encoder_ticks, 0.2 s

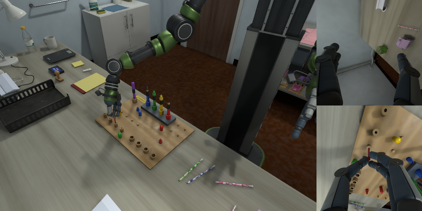R joints 31 28 46 39 -53 110, 598 -472 98, 0 0 -100, -94 -35 0, 0, tips 0 -8 145, 12 7 146, -12 4 145. L joints 0 -3 132 0 -110 0, 546 222 406, 86 0 -51, -51 0 -86, 126, tips 0 75 145, 12 -74 147, -12 -74 147. Torso joints 777. Base. Camera 1047 142 775, -60 -46 -65, -60 80 -1
2406,2366,2566,2496,1445,3295,0,0,-8,145,12,7,146,-12,4,145,2051,2015,3554,2049,794,2046,126,0,75,145,12,-74,147,-12,-74,147,777,0,0,2048

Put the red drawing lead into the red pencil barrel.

2406,2345,2645,2472,1400,3340,0,0,-5,144,12,2,146,-12,2,146,2051,2015,3554,2049,794,2046,126,0,75,145,12,-74,147,-12,-74,147,777,0,0,2048
